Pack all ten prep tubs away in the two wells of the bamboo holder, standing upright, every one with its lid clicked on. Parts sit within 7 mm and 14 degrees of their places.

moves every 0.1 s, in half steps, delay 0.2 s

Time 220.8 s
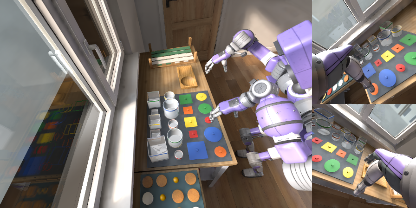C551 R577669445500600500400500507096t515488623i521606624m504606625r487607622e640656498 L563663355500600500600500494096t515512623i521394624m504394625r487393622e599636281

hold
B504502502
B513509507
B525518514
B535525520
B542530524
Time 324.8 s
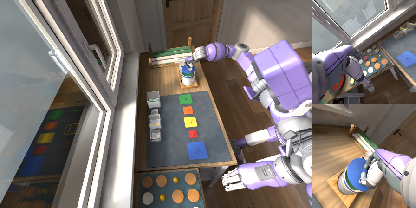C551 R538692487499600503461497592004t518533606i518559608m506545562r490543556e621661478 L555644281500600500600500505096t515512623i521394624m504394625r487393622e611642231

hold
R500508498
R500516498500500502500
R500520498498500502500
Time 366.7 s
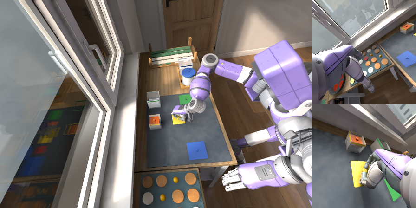C551 R504712388498600502416497553004t518533606i518560608m507544563r490542557e561649438 L555644281500600500600500505096t515512623i521394624m504394625r487393622e611642231

R390466502
R402478502
R423488500
R443496499
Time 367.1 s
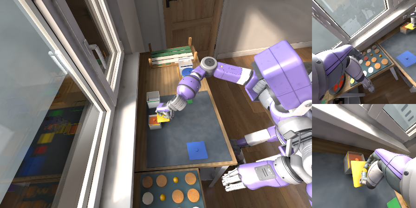C551 R480704389498600502415497553004t518533606i518560608m507545563r490542556e555648427 L555644281500600500600500505096t515512623i521394624m504394625r487393622e611642231

R467502500
R486504501
hold
hold
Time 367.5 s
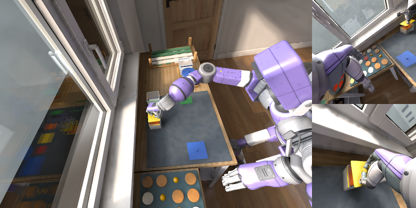C551 R470703389498600502415497553004t518533606i518560608m507545563r490542556e553650420 L555644281500600500600500505096t515512623i521394624m504394625r487393622e611642231

hold
hold
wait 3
R502508500
R502516500
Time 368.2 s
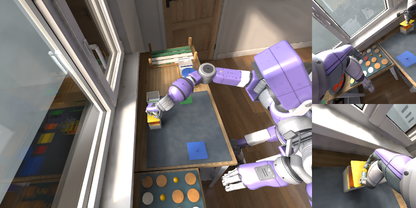C551 R469703389497600502415497553004t518533606i518560608m507545563r490542556e553650420 L555644281500600500600500505096t515512623i521394624m504394625r487393622e611642231

R502522500
R500522500
R500520500
R500518500
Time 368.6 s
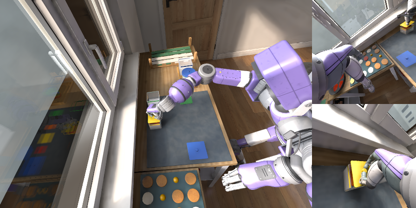C551 R470707389497600502415496553004t518533606i518560608m507545563r490542556e553652420 L555644281500600500600500505096t515512623i521394624m504394625r487393622e611642231

R500514500
R500510500
R500506500
R500508500
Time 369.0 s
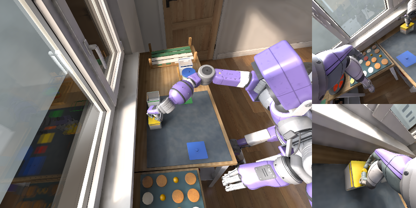C551 R469710389497600502415497553004t518533606i518560608m507545563r490542556e553653420 L555644281500600500600500505096t515512623i521394624m504394625r487393622e611642231

R500514500
R500520500
R500528500
R500534500
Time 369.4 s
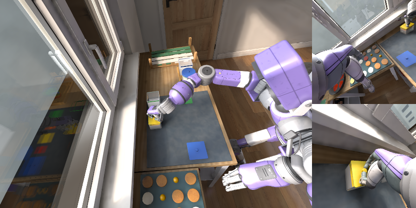C551 R469711389496600502415496553004t518534605i518560607m507545563r490542556e553654420 L555644281500600500600500505096t515512623i521394624m504394625r487393622e611642231

R500538502
R500538502
hold
hold
R500526502t501506499i502491498r500501499
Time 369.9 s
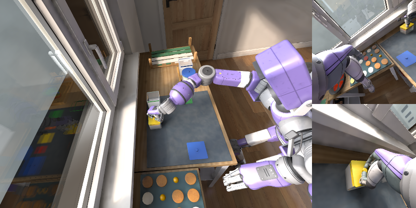C551 R470711389495600501415495553004t518534604i518561606m507545563r490542556e553654421 L556644280500600500600500505096t515512623i521394624m504394625r487393622e611642231

R500514502
R500506500i501491497
R500500500502498498500t500507498
R500496500
R500494500
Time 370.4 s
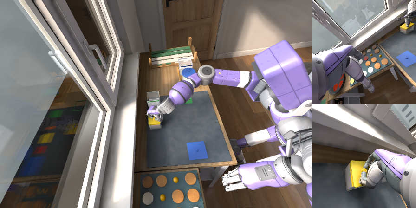C551 R469711389497600502415496552004t518533606i518560607m507545563r490543555e553654421 L555644281500600500600500505096t515512623i521394624m504394625r487393622e611642231

R500486500
R500478500
R500474500
R500476498
